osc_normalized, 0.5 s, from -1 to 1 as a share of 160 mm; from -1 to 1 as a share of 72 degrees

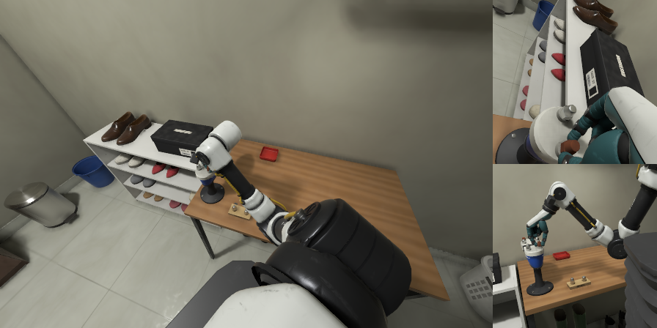R 459 -287 211, 0 -1 -100, 100 4 0, 4, tips 16 32 124, 16 59 124, 7 44 66, -9 40 58, -21 40 53. Base. Head -47 45. Camera 54 -63 687, 47 -51 -72, -73 -68 1

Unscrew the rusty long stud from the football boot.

[-0.004, 0.006, -0.001, -0.003, 0.003, 0.653, 1.00, -0.002, -0.053, 0.016, -0.007, 0.046, 0.015, 0.000, -0.001, -0.002, 0.001, 0.005, 0.001, -0.005, 0.000, -0.004, 0.000, 0.000, 0.000, 0.000, 0.000]
